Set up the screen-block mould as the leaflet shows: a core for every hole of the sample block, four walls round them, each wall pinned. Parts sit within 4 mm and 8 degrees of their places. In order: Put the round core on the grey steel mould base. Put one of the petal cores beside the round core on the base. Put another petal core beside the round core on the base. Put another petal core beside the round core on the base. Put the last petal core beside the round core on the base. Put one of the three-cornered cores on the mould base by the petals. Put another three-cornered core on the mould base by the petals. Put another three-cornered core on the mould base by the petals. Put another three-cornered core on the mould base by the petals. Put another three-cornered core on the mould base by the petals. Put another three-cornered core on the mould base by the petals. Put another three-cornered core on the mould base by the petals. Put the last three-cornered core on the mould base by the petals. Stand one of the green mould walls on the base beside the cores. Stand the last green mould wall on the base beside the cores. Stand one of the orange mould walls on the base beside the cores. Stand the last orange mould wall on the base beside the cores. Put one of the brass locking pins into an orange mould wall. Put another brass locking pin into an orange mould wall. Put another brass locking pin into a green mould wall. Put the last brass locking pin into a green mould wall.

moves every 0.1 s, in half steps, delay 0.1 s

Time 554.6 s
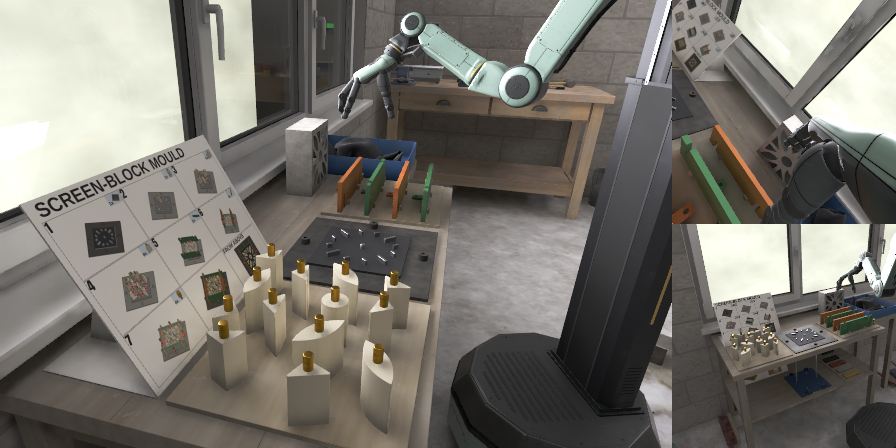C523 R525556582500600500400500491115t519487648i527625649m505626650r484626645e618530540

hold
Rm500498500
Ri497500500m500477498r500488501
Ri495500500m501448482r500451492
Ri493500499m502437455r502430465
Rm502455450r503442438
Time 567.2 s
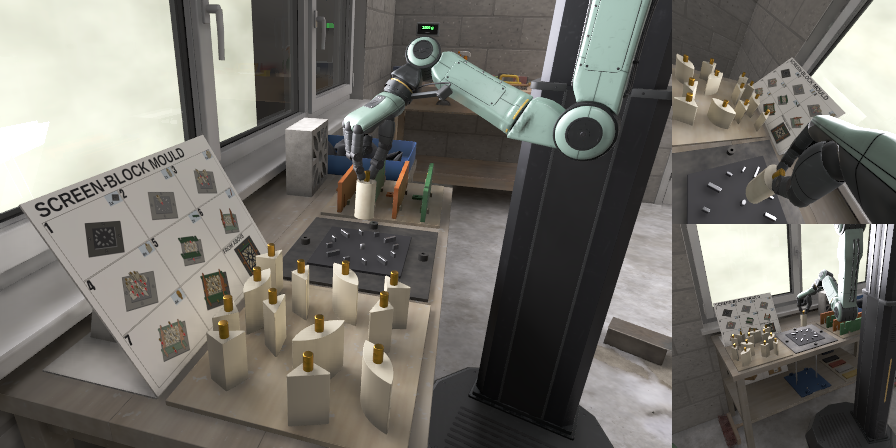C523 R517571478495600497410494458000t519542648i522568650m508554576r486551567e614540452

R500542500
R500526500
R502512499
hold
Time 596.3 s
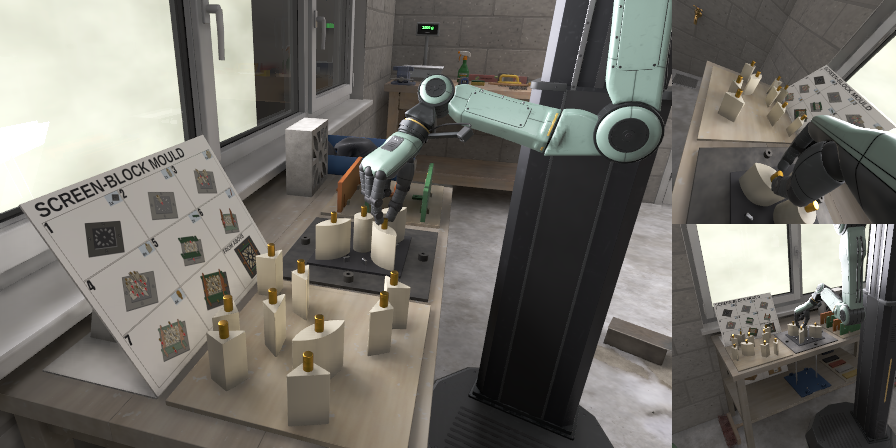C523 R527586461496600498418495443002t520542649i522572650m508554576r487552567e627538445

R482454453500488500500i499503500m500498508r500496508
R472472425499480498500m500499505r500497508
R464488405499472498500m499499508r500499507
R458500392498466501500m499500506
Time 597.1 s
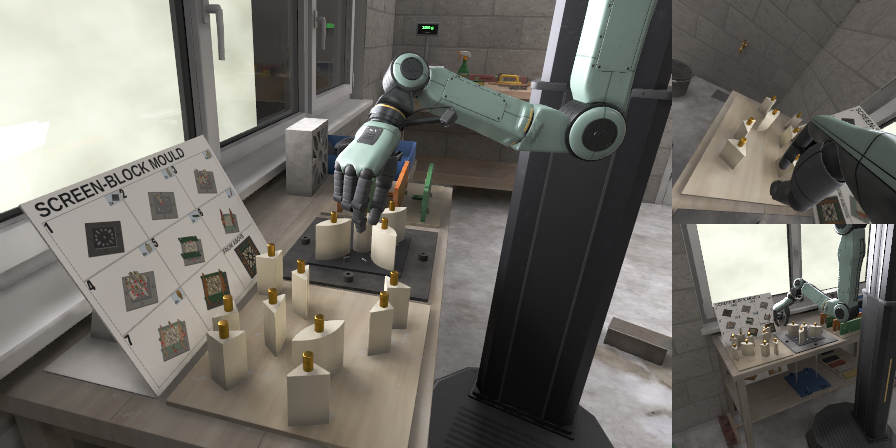C523 R514576427497600498443497418009t519536649i521577650m508552588r487548579e612540453

R455504380498464501500
R456502382496464502500
R458502385496466502500
R460502391498468501500
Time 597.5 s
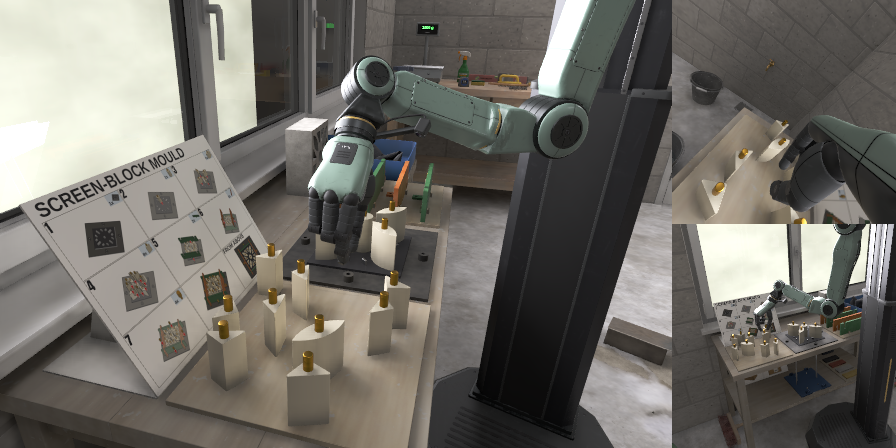C523 R504577401499600498467498406009t519536649i521577650m508552589r487548580e593538449

R465502408498472501500
R472502429498478501500
R482502453498486501500
R490500472498492501500
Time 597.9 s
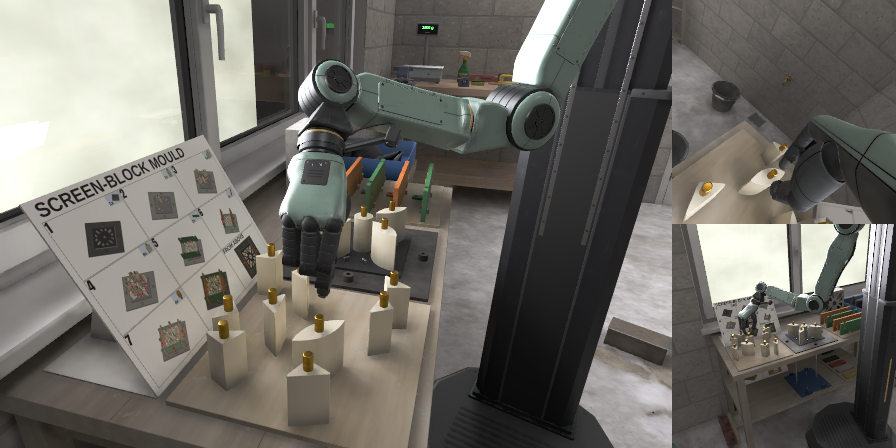C523 R497578380500600498488498401009t519536649i521577650m508552589r487548580e576532440

R496500486
hold
R498500501498500501500
hold
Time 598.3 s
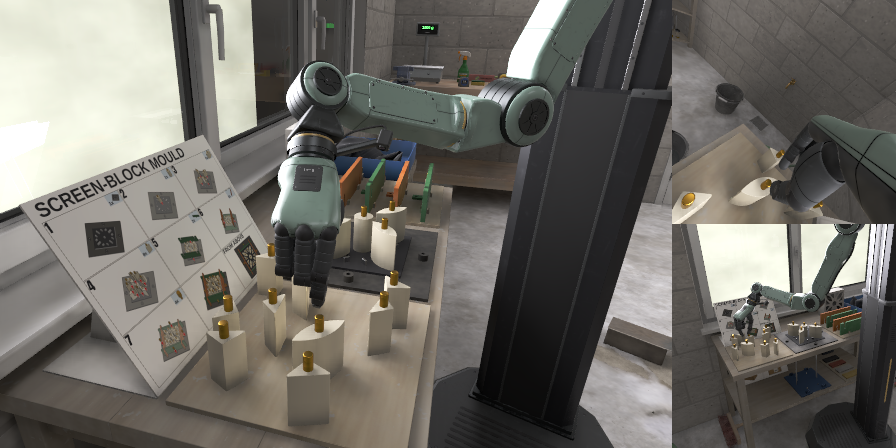C523 R495578376500600497491497400009t519536649i521577650m508552589r487548580e573531438

hold
R503500503
R509500507
R510500509
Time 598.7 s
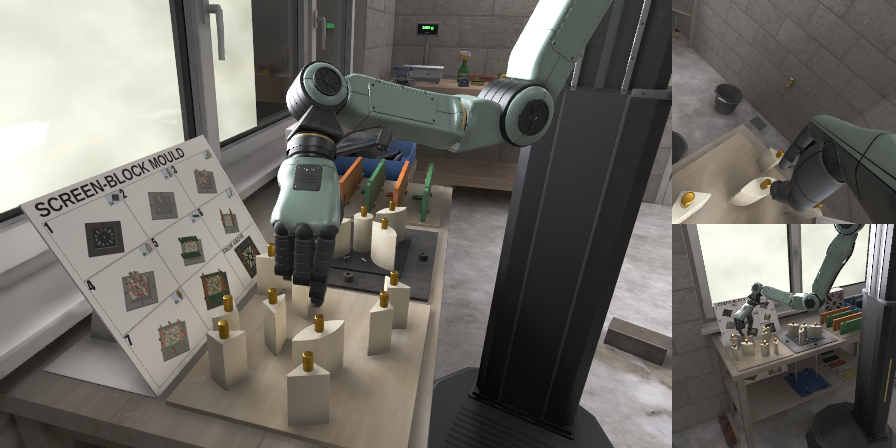C523 R495578377500600497491497400009t519536649i521577650m508552589r487548580e573531439

R508500508
R504500505
hold
hold
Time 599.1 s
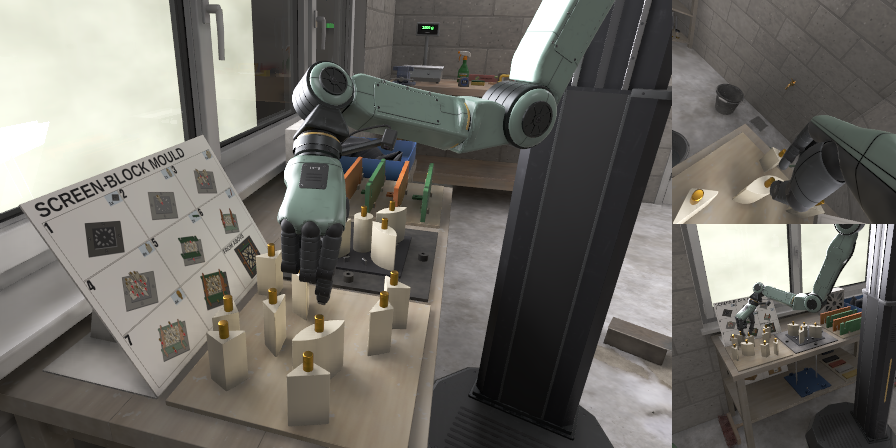C523 R497578378499600497491497400009t519536649i521577650m508552589r487548580e575532440

R503512501
R505526502
R506542504
R504550505t500502500i500498500
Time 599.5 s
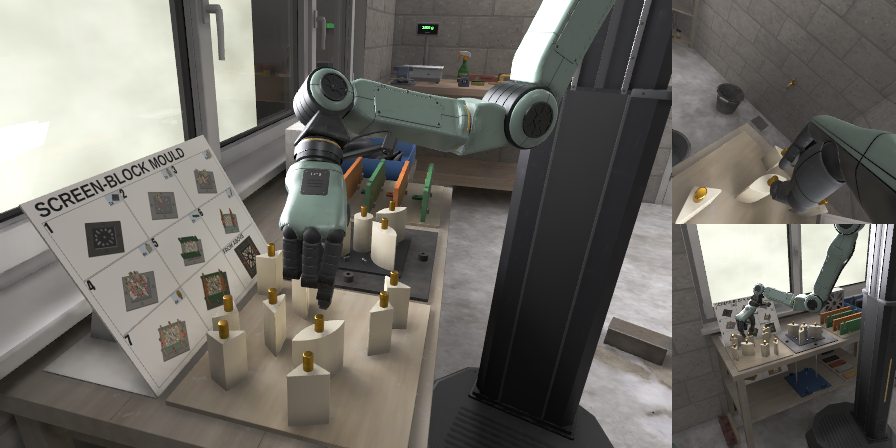C523 R498581379500600497491497400009t519536649i521577650m508552589r487548580e576532440

R503542503t500505500i501495500
R503526501t500505500i501494500
R500512500t500505500i500501500
R500504500t500505500i499503500
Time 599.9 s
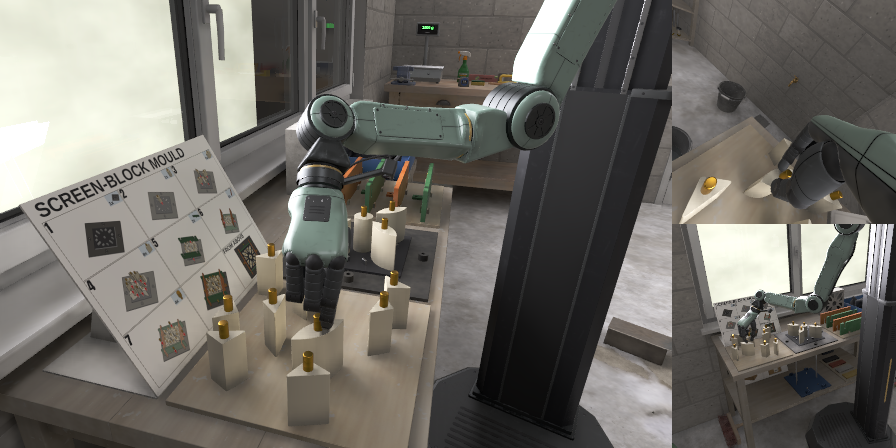C523 R498590379500600497491497400003t520540649i521573650m508552589r487548580e577532440

Rt500505500
Rt500505500
Rt500505500
Rt500505500
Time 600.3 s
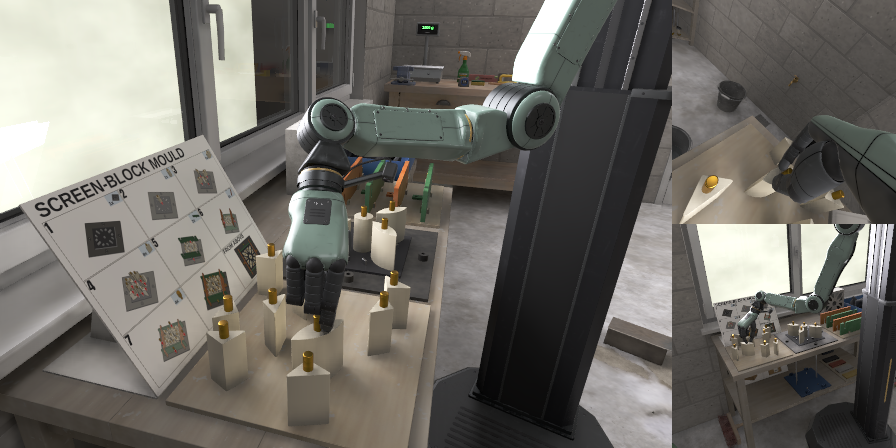C523 R498590379500600497491497400000t520546649i521575650m508552589r487548580e577532440

Rt500503499i501495499
Rt501507497i502489497m500500497r500500497
R500498500t501514494i503482494m500500496r500500496
R500486500t501514495i502484495m500500496
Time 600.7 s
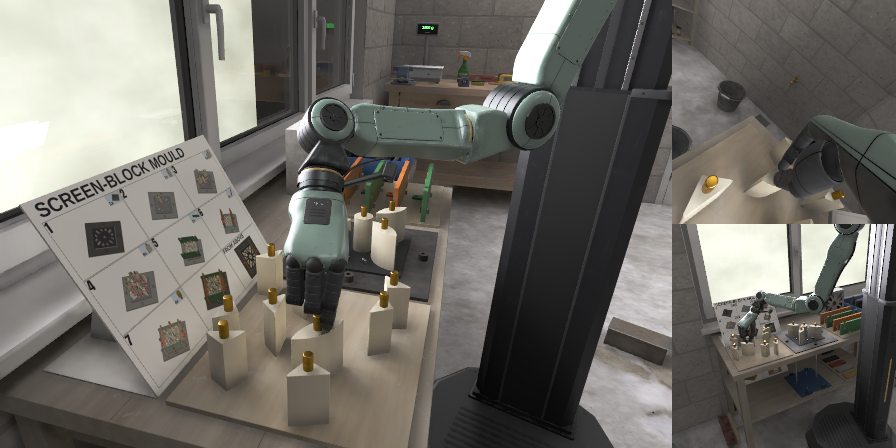C523 R498590379500600497491497400000t520552648i522570649m508552589r487548579e577532440

R500472500t501509497i502490497m500500496r500500497
R500446500t499494502i499506502m500500504r500500504
R500424500t500496501i500503502
R500408500499498498500t499497501i499500501
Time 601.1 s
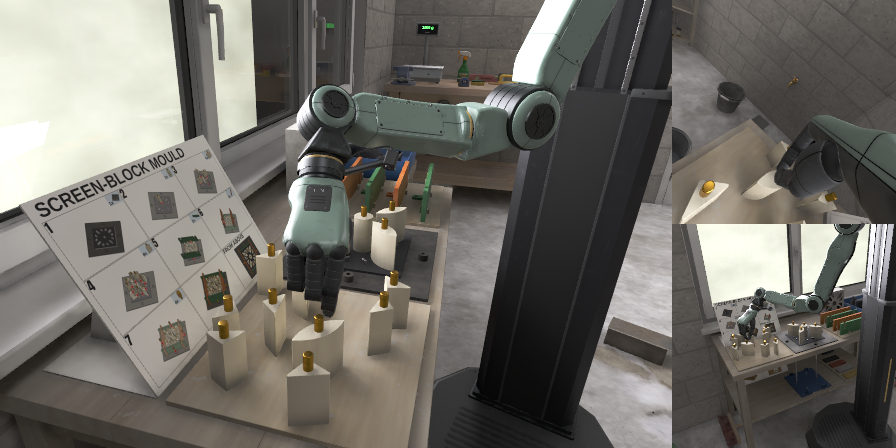C523 R498583379499600497491497400000t520552648i522568649m508552585r487548576e577532440

R500404504499500498500i500496500
R502420525i501495500
R503442549499508498500t500501500i501495500
R507466577499528498500i500497500
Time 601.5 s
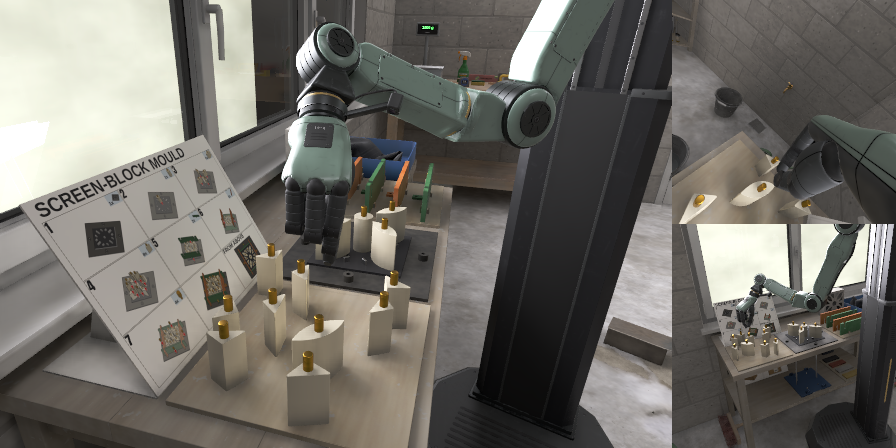C523 R498564381499600496491496400000t519549649i522567651m508552590r487548580e575532440

R509484598501546497500t501508498i501492497m500500498r500500498
R510496605502556499500t502516495i503485494m500499496r500500496
R509500603500562500500i503485494
R509502603500564500500t501506498i501494498m500500496r500500496
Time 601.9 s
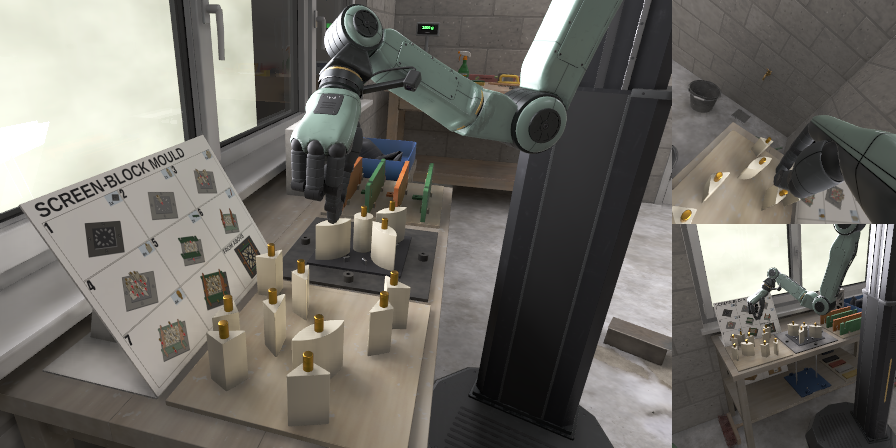C523 R500559401498600496462496408000t519551649i523564650m508552588r487549578e586536448

R509502603502564499500t500502499i499498499m500500496r500500497
R509502603502564499500i500498499m500500496r500500497
R509502603503564501500m500501497r500501498
R509502603503562501500m500501499
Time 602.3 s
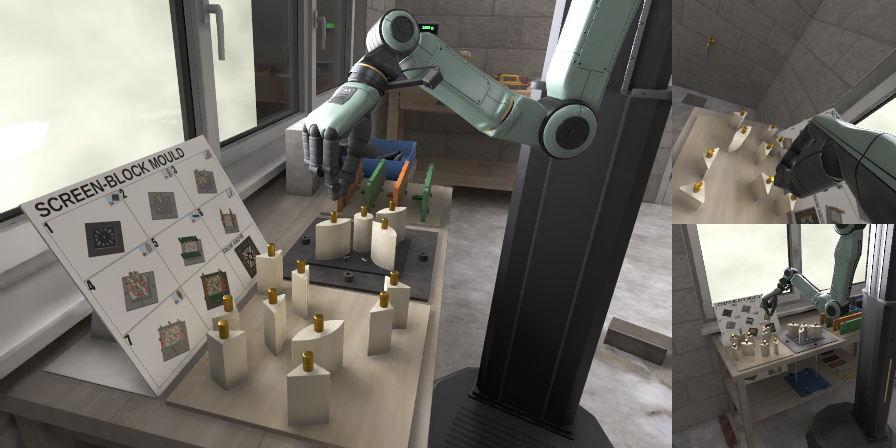C523 R502559423497600496423495437000t519550649i522565650m508552582r487549573e602539452

R509502603503564501500
R507502603503564501500m500500501
R507502603502564499500r500500501
R509500603503564501500
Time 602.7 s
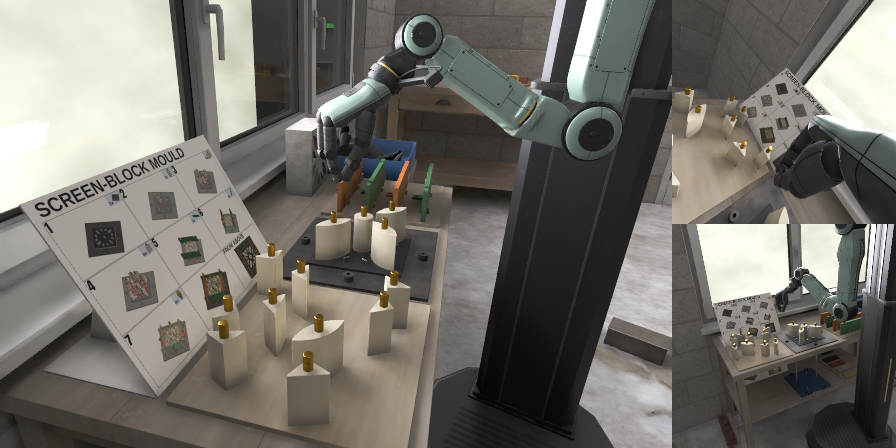C523 R504559446495600498402495479000t519550648i523566650m508553581r487549572e613540453

R509500603503564501500
R508502605503564501500
R508502610504560500500t500502498
R508506610504542498500
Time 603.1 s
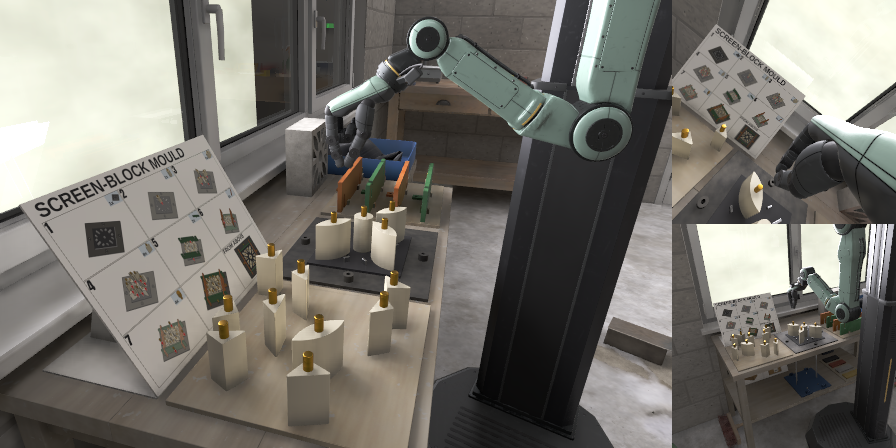C523 R506559468494600500404494527000t519550648i523566650m508553582r487549573e617540452

R508512605502524499500
R506522586
R504532561
R503532533t501503500
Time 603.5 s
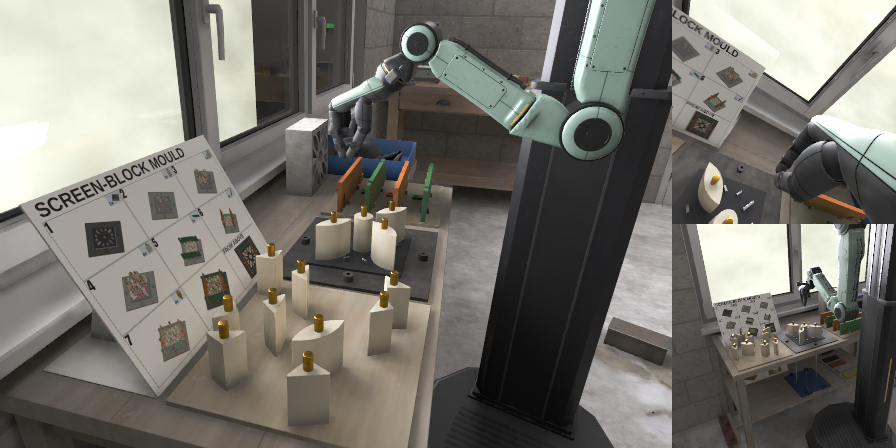C523 R508562490495600501412495546000t519549647i523565650m508553582r487549573e614540452

R503524512
R501512502
R500504500
hold
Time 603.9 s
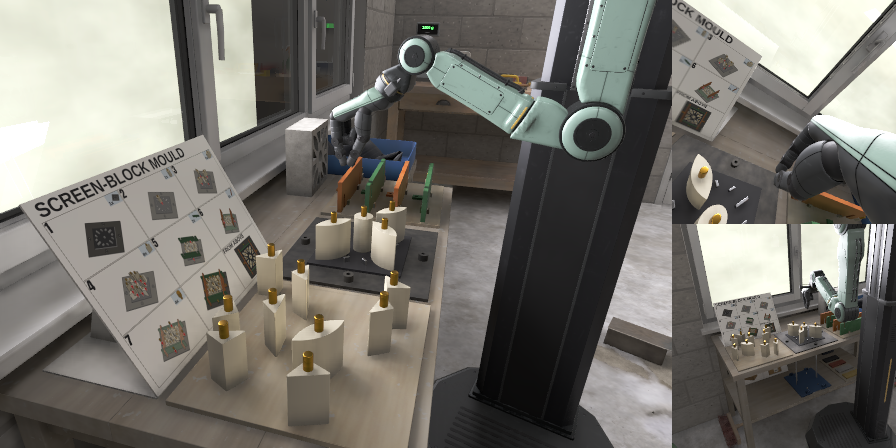C523 R508567494495600502412494546000t519550648i523565650m508553582r487549573e615540452

hold
R499502487500496500500
R496502471500488500500
R494504444500476500500t500500499i500499500m500500502r500500501
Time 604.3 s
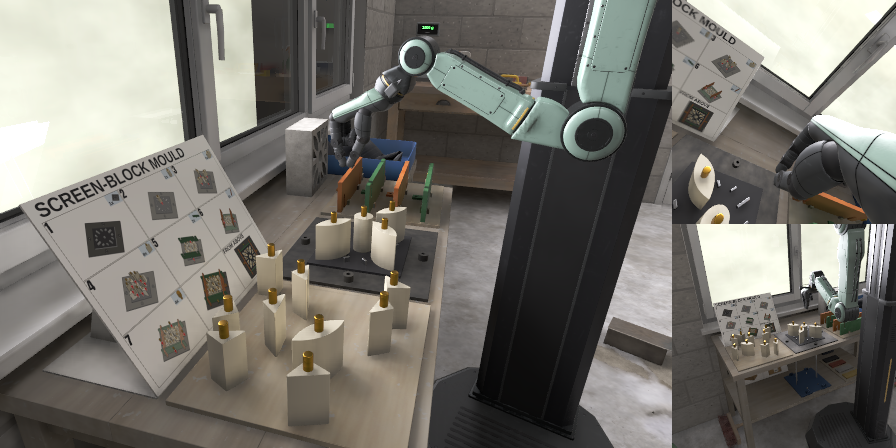C523 R508567492495600502411494544000t519550648i523565650m508553582r487549573e615540452

R491508419500464500500t500496500i499502501m500500505r500499504
R490510395500454500500t500491500i499507500m500500507r500499506
R488512381500448500500t500495500i499503500
R486512375499446498500t500494501i499505500
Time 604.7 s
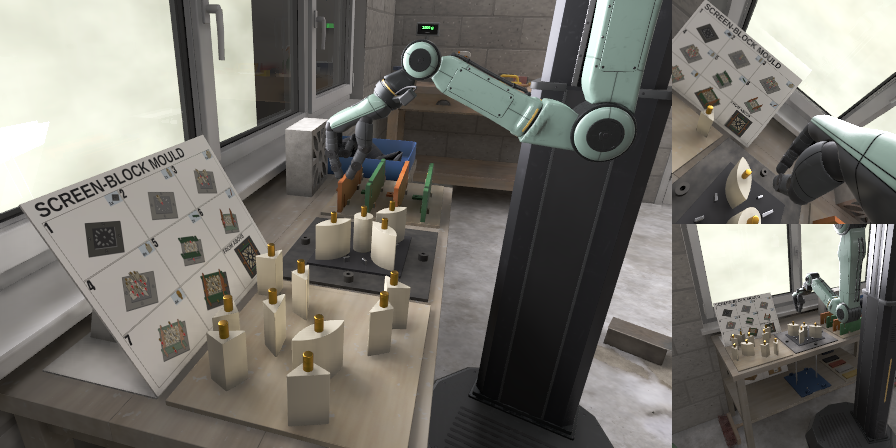C523 R506569473494600502402494517000t519544648i522569650m508552588r487548578e618540451

R486512375497444499500t500497500r500500501
R486512375497444499500t500495501i499505500
R486512375497446499500t500499500i500501500
R486510375497444499500t501497500i500503500
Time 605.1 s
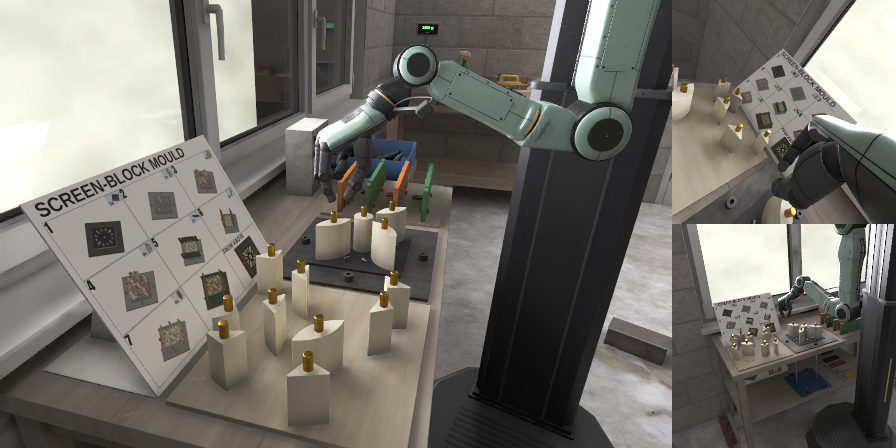C523 R503572446496600500403496475005t519539649i521573651m508553589r487548580e616540452

R488512375497444499500t501497500i500504500
R485512374496444500500
R485510374496444500500t500498500
R485510374497446499500
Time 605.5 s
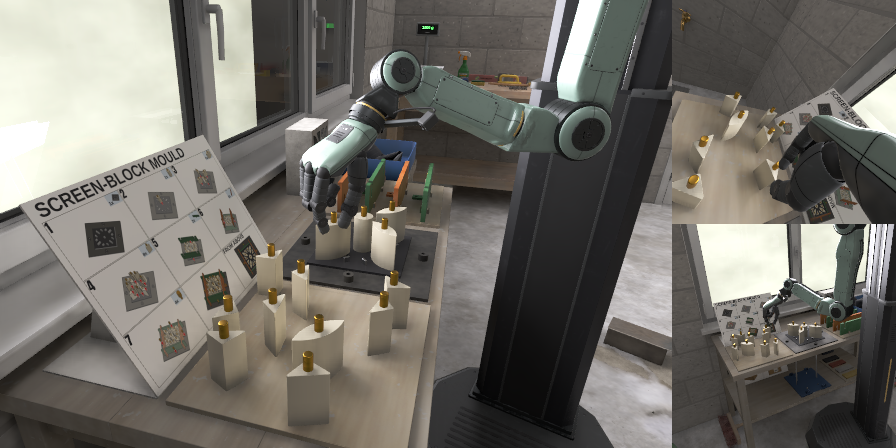C523 R500574418497600498422496438009t520536649i521577651m508553589r487548580e607539452

R486510375498446501500
R488510379498448501500
R489510387497450499500
R490508406497458499500
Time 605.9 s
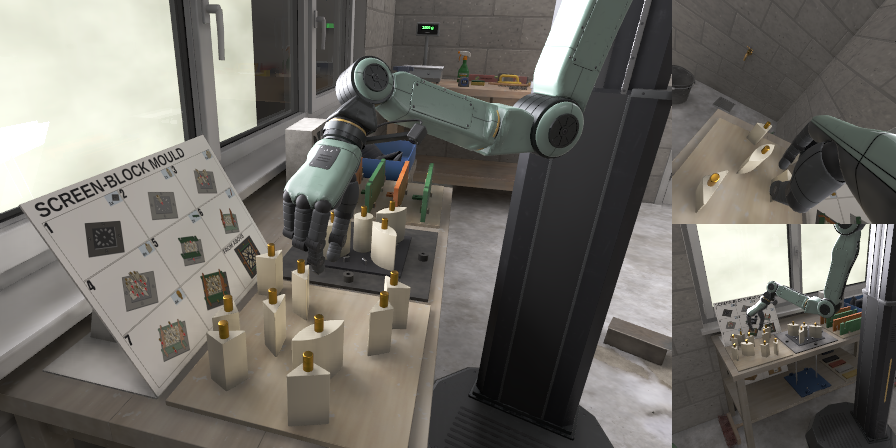C523 R497577392498600498452497412010t520535649i521577651m508553589r487548580e591537447

R491504428497468499500
R495502452498478501500
R496500471498488501500
R499500487498494501500
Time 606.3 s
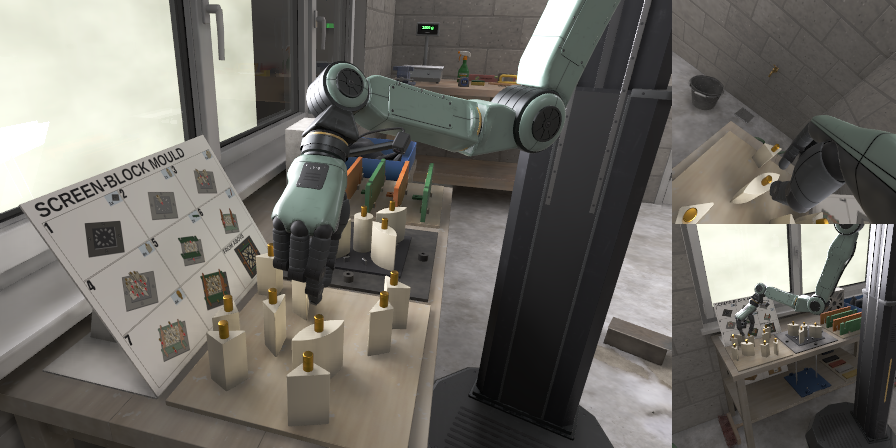C523 R495578378499600498472497404010t520535649i521577651m508553589r487548580e580533440

hold
hold
hold
R500512500
R500526500
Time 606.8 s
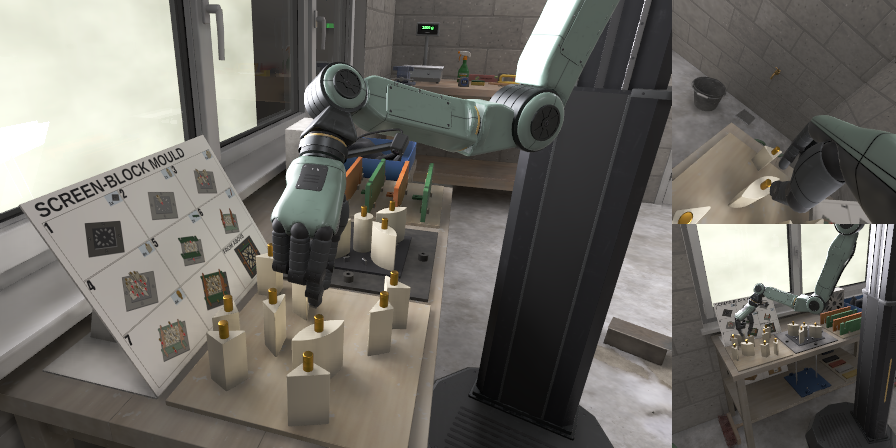C523 R495578377498600497474497403010t520535649i521577651m508553589r487548580e579533440

R498542501499500498500
R498550501t500502500i500497500
R498542501t500505500i500494500
R500526500i500494500
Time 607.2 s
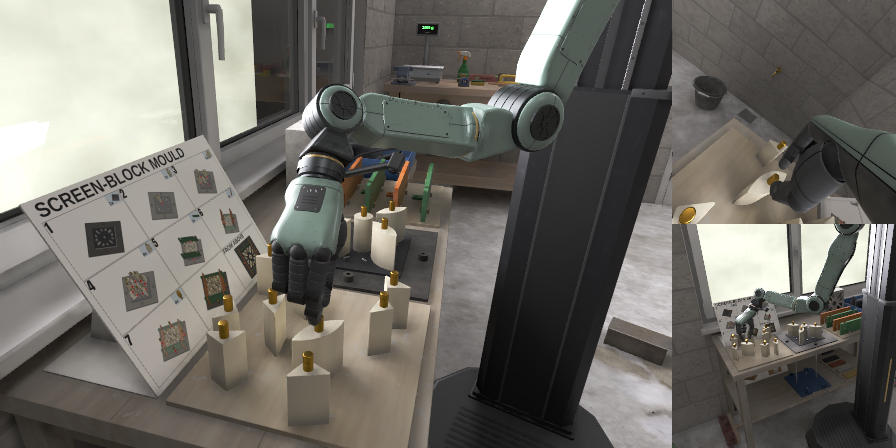C523 R495586377500600497474497403010t520536649i521577651m508553589r487548580e578533440

R502512499t500504500i501494500
Rt500504500i501494500
Rt500504500i501497500
Rt500502499i501494498
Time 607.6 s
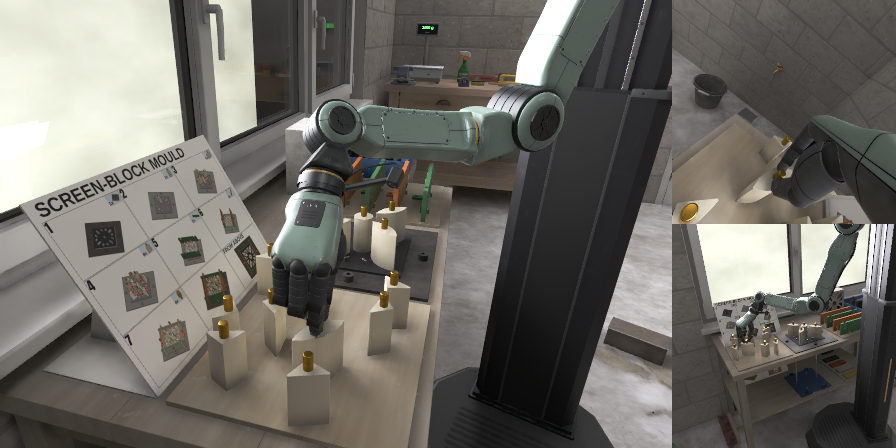C523 R495590376499600496474496404002t520541649i522570651m508553589r487548580e579533440

Rt501509497i502488496m500500498r500500498
Rt502515495i503482493m500500496r500500496
Rt502518494i503481493
Rt502518494m500500496r500500496
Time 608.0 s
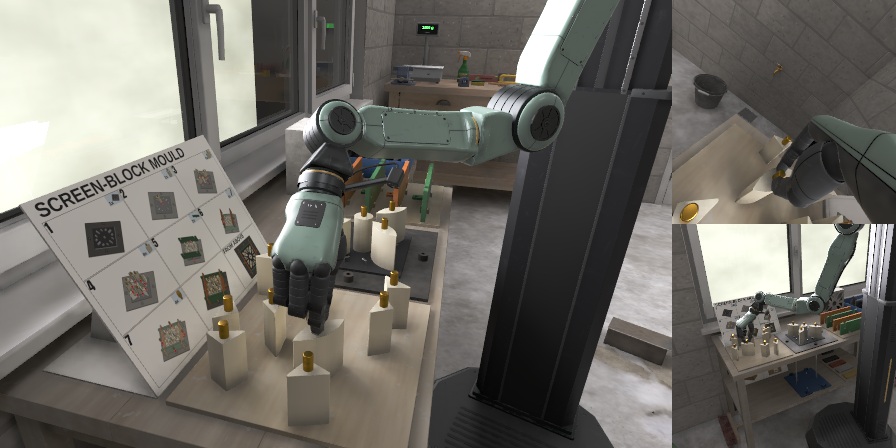C523 R495590377499600497474496404000t520541648i522568651m508553587r487548578e579533440

R500498500m500500496r500500497
R500486500m500500496r500500497
R500472500m500500496r500501497
R498446501
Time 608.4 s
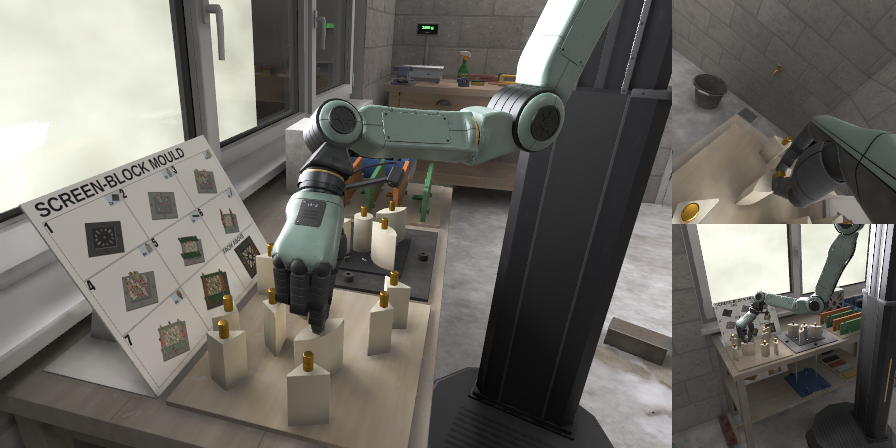C523 R495589377499600497474497403000t519542648i522568651m508553582r487548573e579533440

R500422500m500500497r500501497
R500404500m500500497r500501497
R500402504
R500418522500502500500m500501498r500501498
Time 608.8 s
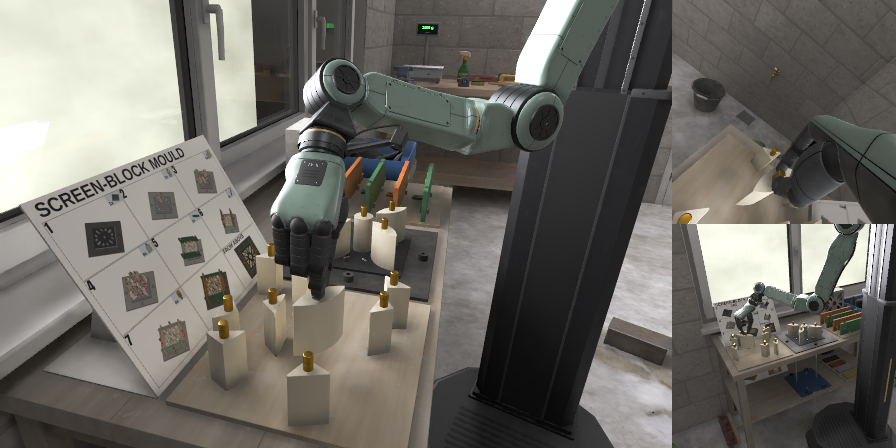C523 R495574377499600496474496404000t519542648i522568651m508553578r487550569e578533440

R504440546499506498500
R510464579499522498500
R512482606499540498500
R514492620500554500500
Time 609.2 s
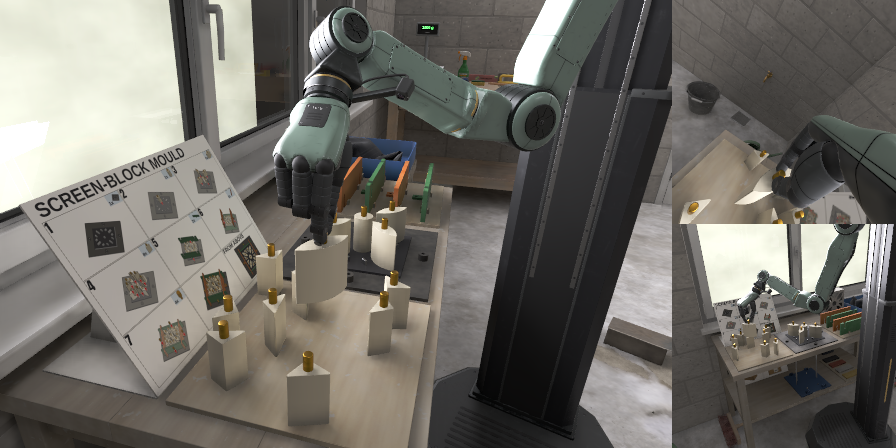C523 R496560386498600496466496406000t519542648i522568651m508554576r487551568e580534443

R514498625502560499500
R514500625502562499500
R513502623502562499500
R512502625502562499500
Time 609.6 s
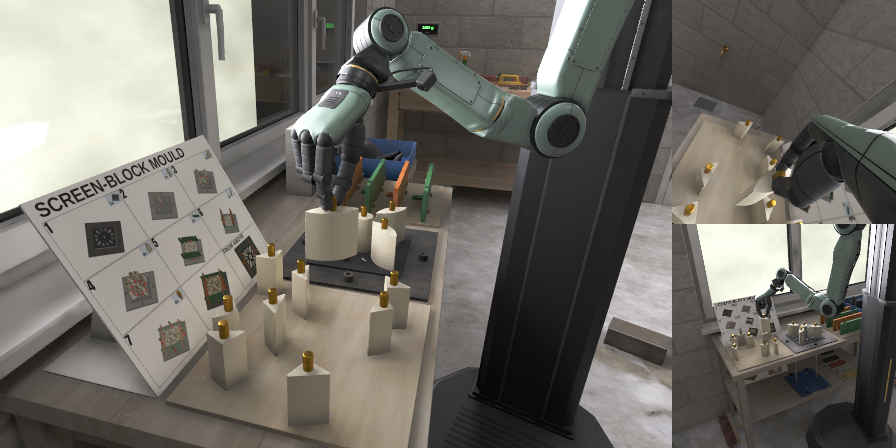C523 R499559413497600496430495429000t519542648i522568651m508554576r487551568e596538451

R512500625503564501500t503518494r500501500
R514500625503564501500
R514500625503562501500
R514500625503562501500
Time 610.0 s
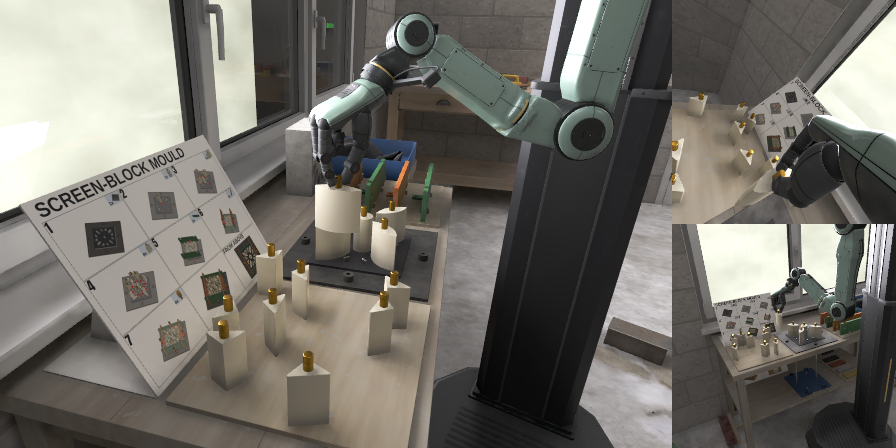C523 R502559440495600497405495469000t519542648i522568651m508554576r487552567e610540453

R512500625503564501500
R512500625502562499500
R512500625504556500500
R512504619504538500500
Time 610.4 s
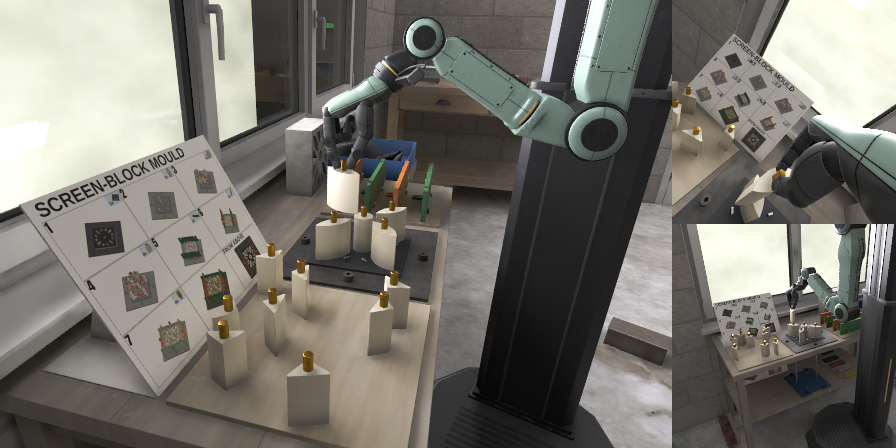C523 R505559468494600499401495515000t519542648i522568651m508554576r487552567e615540452

R511510606504520498500t504518494
R509520583
R506530556
R504530531503500501500
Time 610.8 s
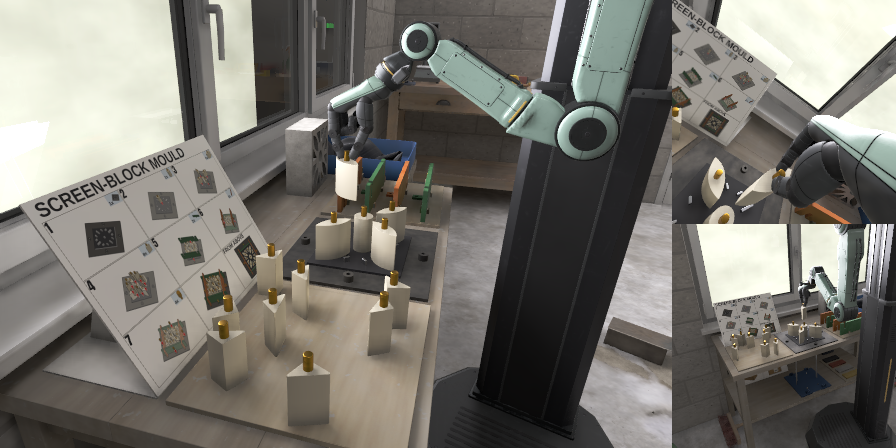C523 R507562490495600501406495533000t520542648i522568651m508554576r487552567e613540453

R503522512
R501512502
hold
hold
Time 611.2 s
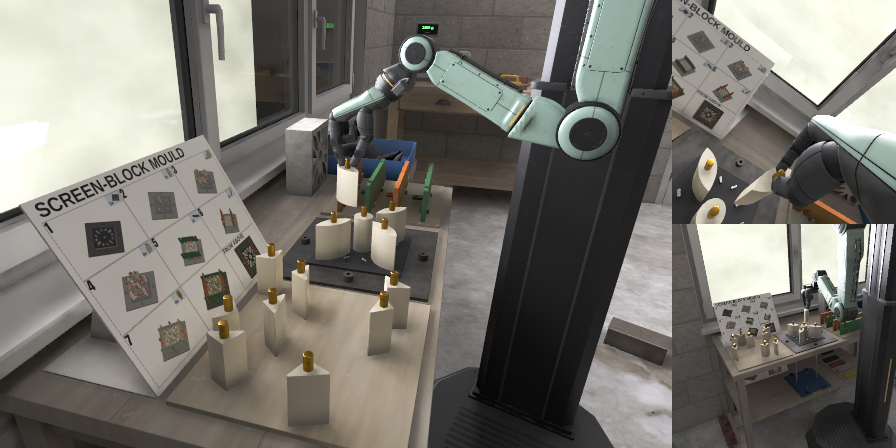C523 R508567494494600501406494533000t520542648i522568651m508554576r487552567e614540452

hold
R500506500500502500500
R500518500500504500500
R501536502500504500500
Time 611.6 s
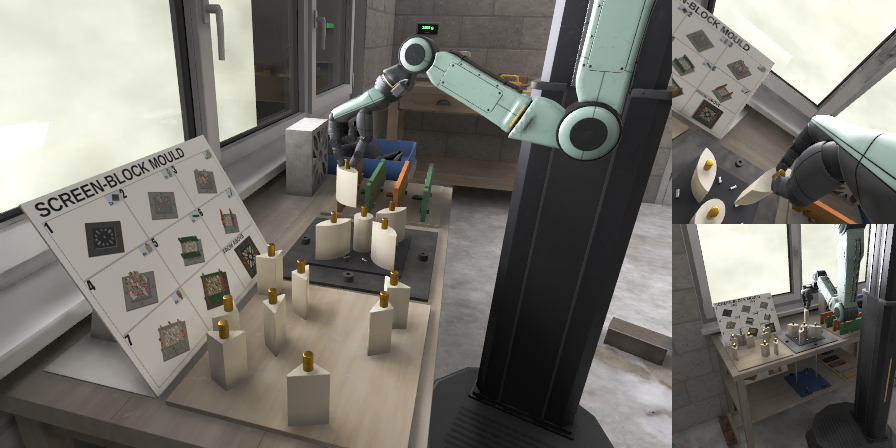C523 R508567494494600502406494533000t520542648i522568651m508554576r487552567e614540452

R501550502500504500500
R500556500
R501552497
R502540499
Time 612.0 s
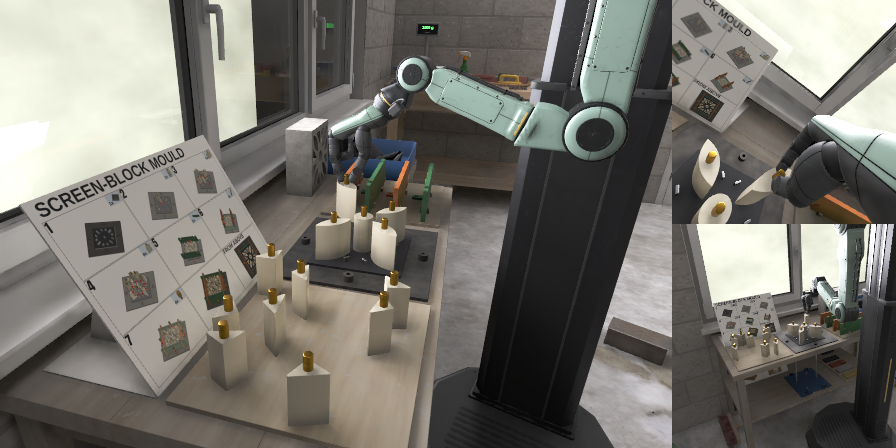C523 R508578495495600502407495536000t520542648i522568651m508554576r487552567e616540451

R500530500
R500522500
R500520500
R500516500
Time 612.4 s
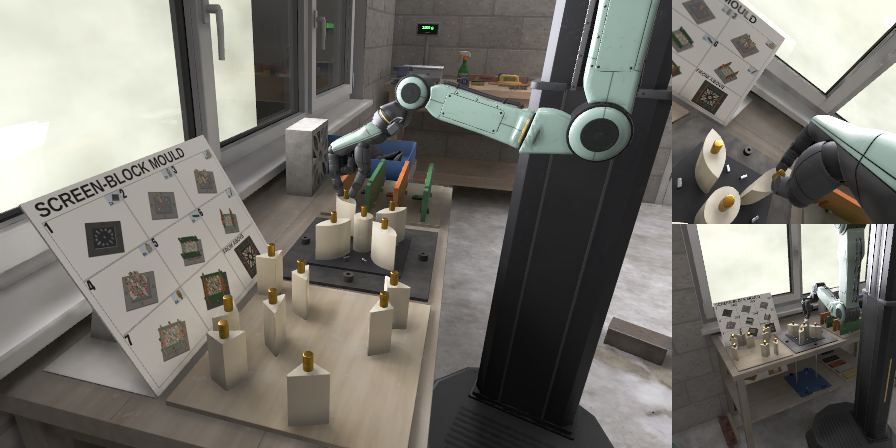C523 R508586495495600502407495536000t520542648i522568651m508554576r487552567e618540450

R502512499
R500506500
hold
hold
